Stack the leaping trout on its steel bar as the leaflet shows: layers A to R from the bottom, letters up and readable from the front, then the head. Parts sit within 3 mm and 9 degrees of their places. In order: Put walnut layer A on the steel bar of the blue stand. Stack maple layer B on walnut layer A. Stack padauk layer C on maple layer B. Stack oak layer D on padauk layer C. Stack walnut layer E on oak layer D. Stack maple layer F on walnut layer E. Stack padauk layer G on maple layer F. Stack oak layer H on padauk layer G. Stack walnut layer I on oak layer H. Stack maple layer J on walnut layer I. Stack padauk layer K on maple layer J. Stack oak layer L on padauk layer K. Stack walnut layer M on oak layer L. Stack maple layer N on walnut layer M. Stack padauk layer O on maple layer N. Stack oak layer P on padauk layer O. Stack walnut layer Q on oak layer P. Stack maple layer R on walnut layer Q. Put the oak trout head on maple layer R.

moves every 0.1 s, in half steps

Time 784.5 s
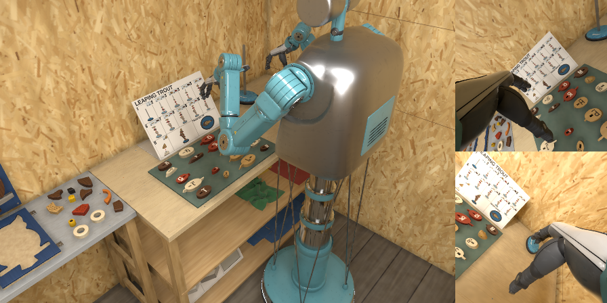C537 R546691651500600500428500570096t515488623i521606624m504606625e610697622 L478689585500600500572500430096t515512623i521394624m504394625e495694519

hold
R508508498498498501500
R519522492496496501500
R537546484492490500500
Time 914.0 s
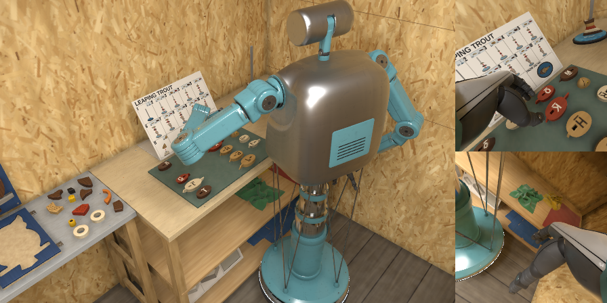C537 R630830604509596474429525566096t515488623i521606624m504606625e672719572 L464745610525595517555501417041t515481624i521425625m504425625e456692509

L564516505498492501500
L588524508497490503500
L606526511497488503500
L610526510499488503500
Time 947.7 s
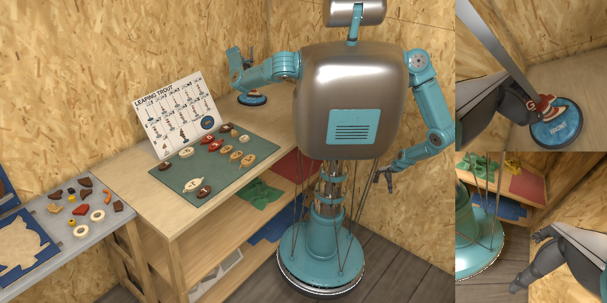C537 R676830601495596473470525592096t515488623i521606624m504606625e697719552 L517741734523597495478500402032t514478624i521431626m504431625e506699642

hold
Lt500497500i500502500m500501500
L500500500t500501500i500501500m500501500
Li500499500m500499500
L498498501t500502500i500498500m500498500
L492492500t500502500i500497500m500497500
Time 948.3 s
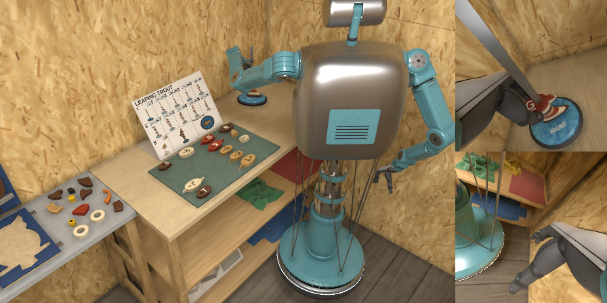C537 R676830601495596473470525592096t515488623i521606624m504606625e697719552 L517741734523597495478500402034t514480625i521430626m504430625e506699642

L484484503t500503500i500497500m500497500
L471472507t500507500i500491499m500492500
L458464507t501504500
L453462496500506500500i500495499
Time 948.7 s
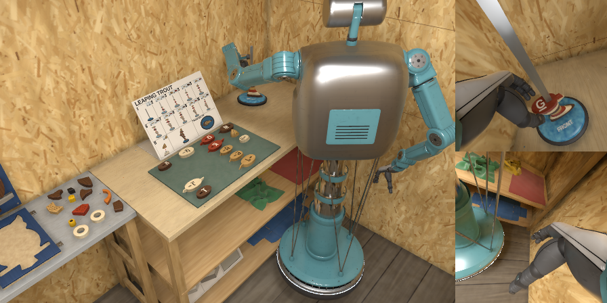C537 R676830601495596473470525592096t515488623i521606624m504606625e697719552 L511736735523597495478500402047t514485625i521422626m504423625e504695644

L456470478500516500500
L466488444500532500500
L477508411500546500500
L483522390500556500500
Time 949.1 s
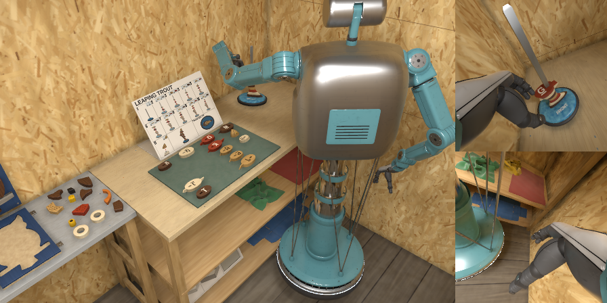C537 R676830601495596473470525592096t515488623i521606624m504606625e697719552 L504732727522597491462500407049t515485625i521421625m504421625e498694639

L486526379497562499500
L487528376497564499500
L486528374499564498500
L488528374499564498500
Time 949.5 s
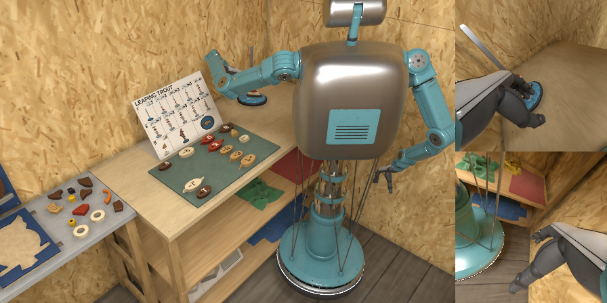C537 R676830601495596473470525592096t515488623i521606624m504606625e697719552 L500738698514597483422500437049t515485625i521421625m504421625e490698626

L488528374498564501500
L488528374498564501500e466492437
L488528374497564499500
L488528374497564499500
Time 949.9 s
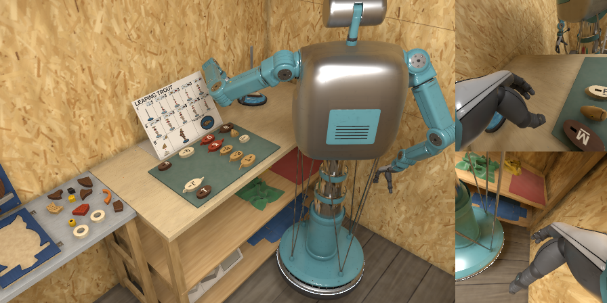C537 R676830601495596473470525592096t515488623i521606624m504606625e697719552 L497744671504598478402500479049t515485625i521421625m504421625e482697611

L488530372498564501500e465462433
L488528372498564501500e463450436
L488528372497562499500
L489528378497560499500
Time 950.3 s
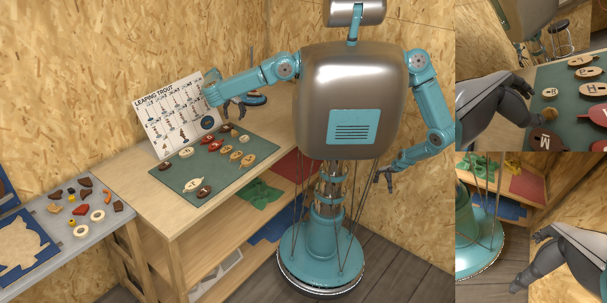C537 R676830601495596473470525592096t515488623i521606624m504606625e697719552 L493750644494598479403499525049t515485625i521421625m504421625e476688597

L490526386497558499500
L491528396497554499500
L491532411498548501500
L493528431498538501500
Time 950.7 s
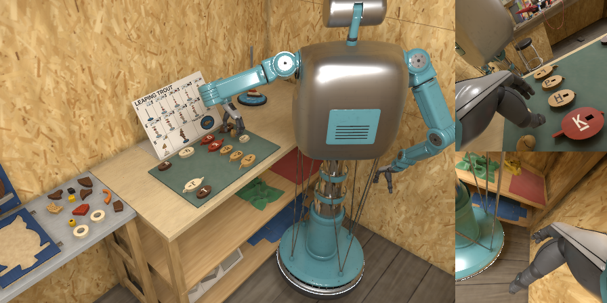C537 R676830601495596473470525592096t515488623i521606624m504606625e697719552 L491756623486597482420500560049t515485625i521421625m504421625e474682586

L497520455498526501500
L499510477498514501500
L500504492
hold
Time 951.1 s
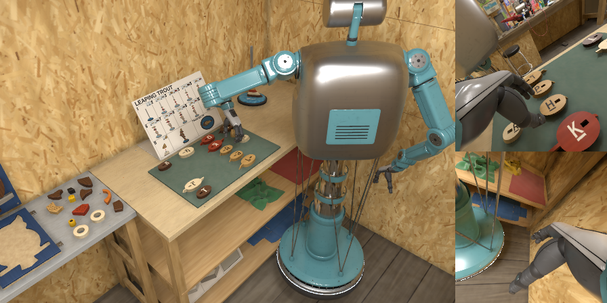C537 R676830601495596473470525592096t515488623i521606624m504606625e697719552 L490759617484597483429500570049t515485625i521421625m504421625e474682583

hold
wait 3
L497504497
L491508492
L485516486
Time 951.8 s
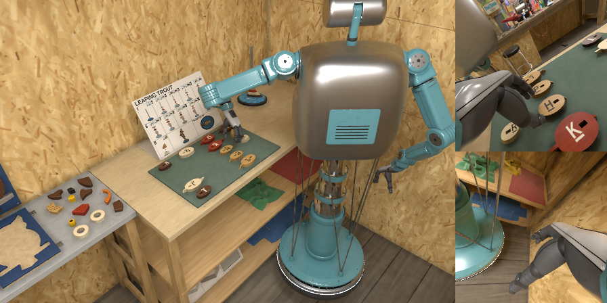C537 R676830601495596473470525592096t515488623i521606624m504606625e697719552 L489760616484597483428500570049t515485625i521421625m504421625e474682583

L481522481
L481524479
L482524483502502499500
L486522488
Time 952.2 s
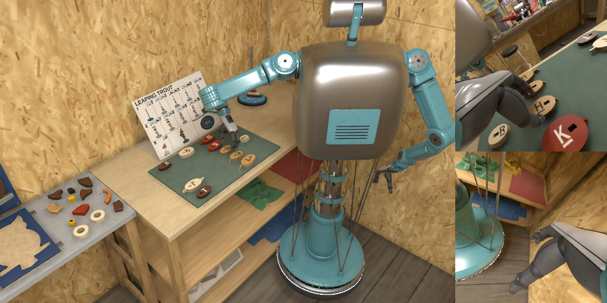C537 R676830601495596473470525592096t515488623i521606624m504606625e697719552 L486764612484597483428500570049t515485625i521421625m504421625e475683580

L491520490
L496516493
L497510497
L495506504
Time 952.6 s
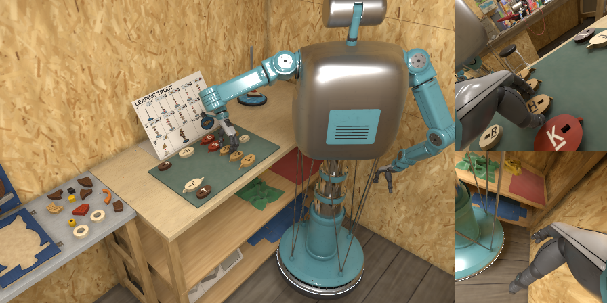C537 R676830601495596473470525592096t515488623i521606624m504606625e697719552 L484768610484597484429500570049t515485625i521421625m504421625e475684580

L494506506
L492504509
L492500509
L494500506
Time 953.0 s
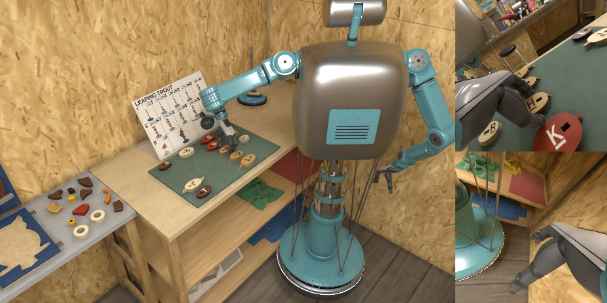C537 R676830601495596473470525592096t515488623i521606624m504606625e697719552 L482769612484597484429500570049t515485625i521421625m504421625e475685581

L493500504
L499502503
L504506499
L505510496
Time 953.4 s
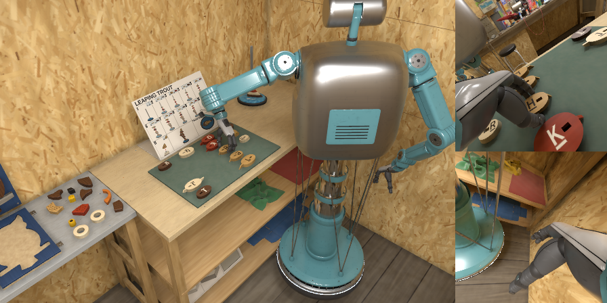C537 R676830601495596473470525592096t515488623i521606624m504606625e697719552 L482769612484597484429500570049t515485625i521421625m504421625e475685582

L501510497
hold
hold
L498502501t500496500i500502500m499501501
L498500501t500494500i500505500m499503501
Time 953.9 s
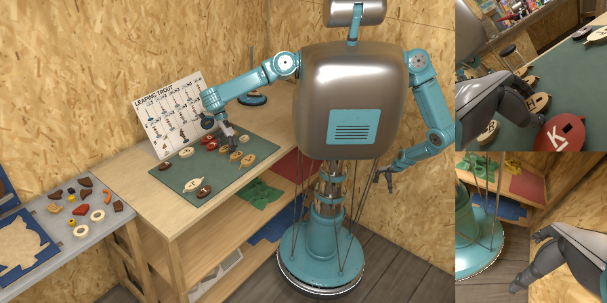C537 R676830601495596473470525592096t515488623i521606624m504606625e697719552 L482770612484597484429500570047t515484625i521421625m504422624e475686582

L500500500t500494500m500504501
Lt500495500i500504501
Lt500496500i500504500m500505500
Lt500501500i499500500m500505500
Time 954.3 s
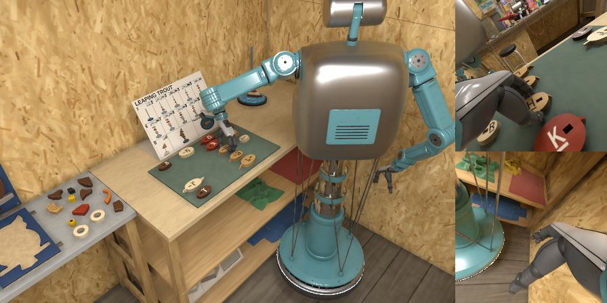C537 R676830601495596473470525592096t515488623i521606624m504606625e697719552 L482770612484597484429500570038t515479625i521425626m504425625e475686582

Li500499500m500505500
Lt500496499i500503500m500499500
Lt500490498i500506499m500500499
L498500501
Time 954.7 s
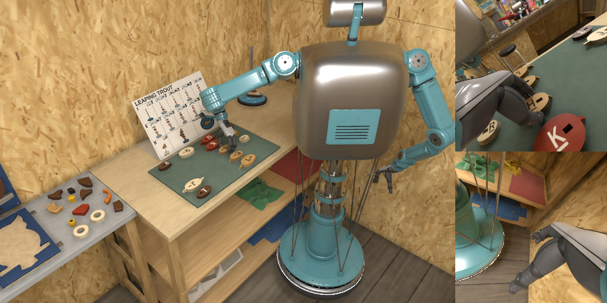C537 R676830601495596473470525592096t515488623i521606624m504606625e697719552 L482770612484597484429500570037t515478624i521427626m504426625e475686582

L500488500t501493499m500501500
L500474500m500502500
L500454500
L500440500
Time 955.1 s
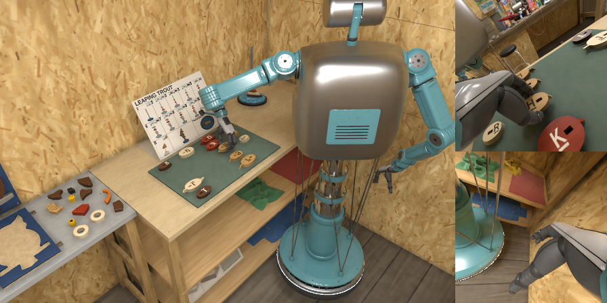C537 R676830601495596473470525592096t515488623i521606624m504606625e697719552 L482766612484597484429499570036t515478624i521427625m504426625e474683580

L500448500
L499466498
L500482500
L500494500
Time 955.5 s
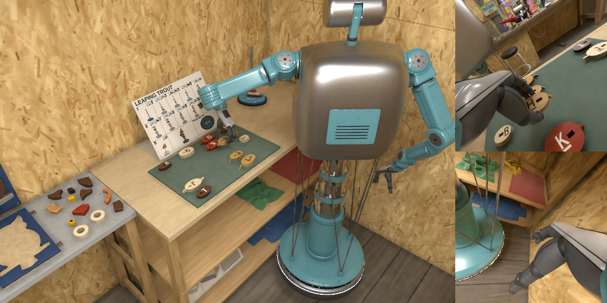C537 R676830601495596473470525592096t515488623i521606624m504606625e697719552 L482756612484597484429499570036t515478624i521427625m504426625e474680577

hold
hold
Le503508497
Le510526493
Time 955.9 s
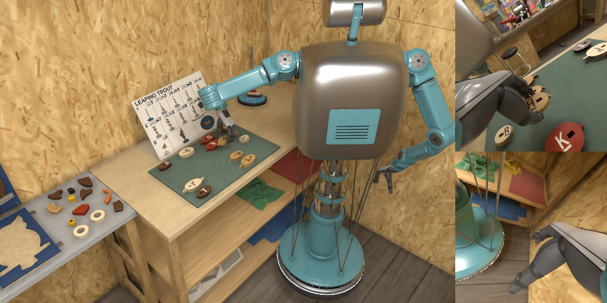C537 R676830601495596473470525592096t515488623i521606624m504606625e697719552 L482756612484597484429500570036t515478624i521427625m504426625e474681577

Le518540484
Le521544485
hold
hold
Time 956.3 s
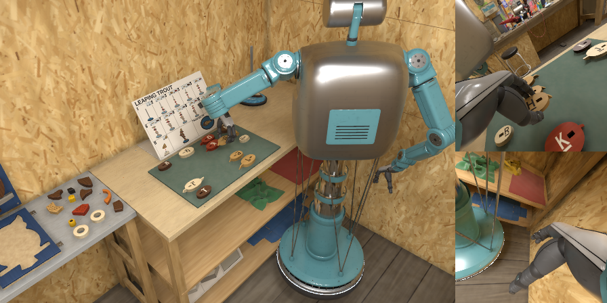C537 R676830601495596473470525592096t515488623i521606624m504606625e697719552 L482756612484597484429500570036t515478624i521427625m504426625e478688574

L501494516500490500500e493492513
L500486535500476500500e484480530
L500474567500456500500e475462554
L500464594500440500500e472448571
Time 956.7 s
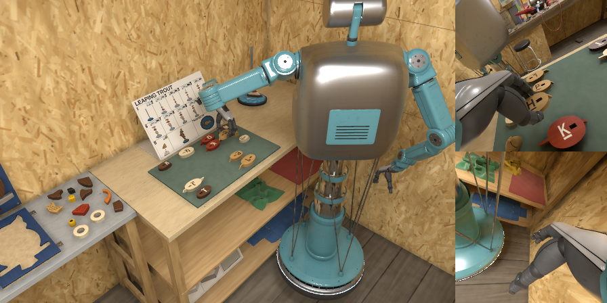C537 R676829601495596473470525592096t515488623i521606624m504606625e697719552 L482752622488597481415500552036t515478624i521427625m504426625e475684581

L498456609500430500500e479456574
L498454616500424500500e488472564
L499454618500422500500
L499454620502422499500
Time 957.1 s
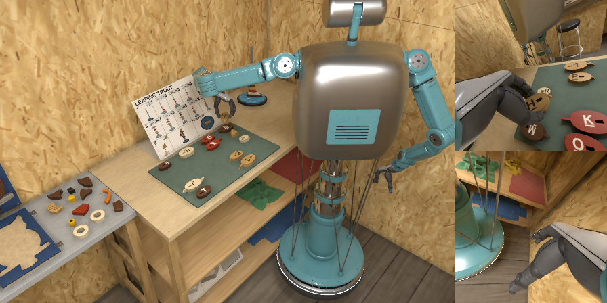C537 R676830601495596473470525592096t515488623i521606624m504606625e697719552 L483743646500597476400500499036t515478624i521427625m504426625e472676595

L501454619503424501500
L501452617503424501500
L502452616502424499500
L506450613502428499500
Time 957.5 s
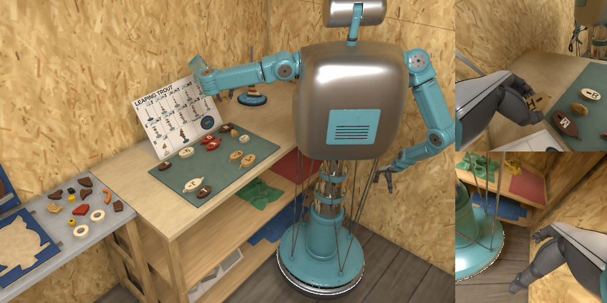C537 R676830601495596473470525592096t515488623i521606624m504606625e697719552 L484732671512597480415500447036t515478624i521427625m504426625e473678602

L515440604502442499500
L527428594502456499500
L535418586502468499500
L539414580500474500500
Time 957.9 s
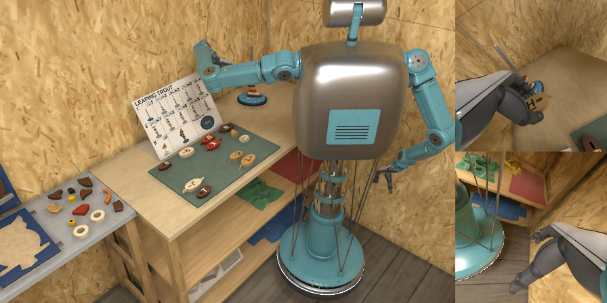C537 R676830601495596473470525592096t515488623i521606624m504606625e697719552 L490716690518597485435500424036t515478624i521427625m504426625e475679611

L541410579501478502500
L543410577503478501500
L543410577502478499500
L543412577502478499500
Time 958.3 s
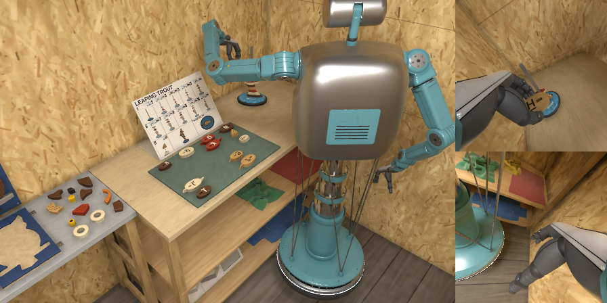C537 R676830601495596473470525592096t515488623i521606624m504606625e697719552 L499697707520597488449500414036t515478624i521427625m504426625e480678626

L539420578502478499500
L535432579500478500500
L529456581500478500500
L526480584503478501500
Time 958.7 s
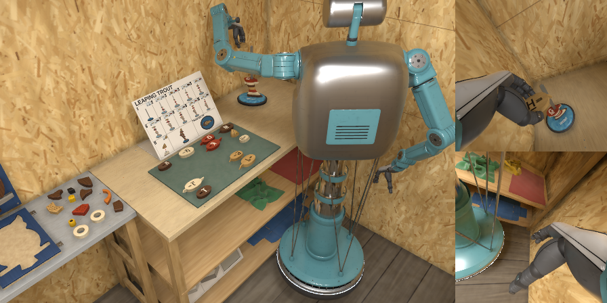C537 R676830601495596473470525592096t515488623i521606624m504606625e697719552 L506685724522597491463499407036t515478624i521427625m504426625e490671643

L521498581503476501500
L515504577503478501500
L511504557503484501500
L507504537503490501500
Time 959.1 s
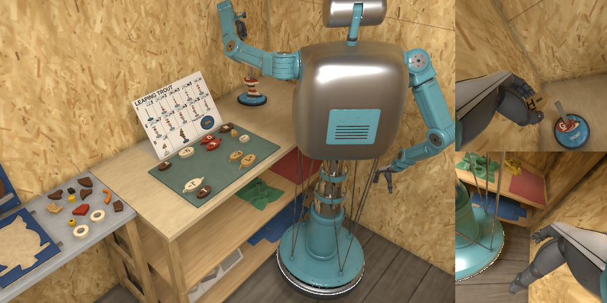C537 R676830601495596473470525592096t515488623i521606624m504606625e697719552 L510685738523597494476500403036t515478624i521427625m504426625e501666653

L501504518500494500500
hold
hold
L499502498503500501500
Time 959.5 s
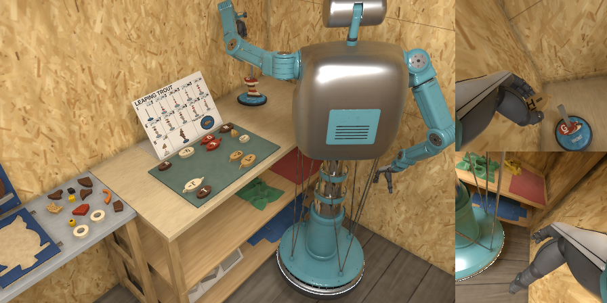C537 R676830601495596473470525592096t515488623i521606624m504606625e697719552 L510685740523597495478500402036t515478624i521427625m504426625e503665654

hold
hold
hold
L505500496
L511500488501500502500
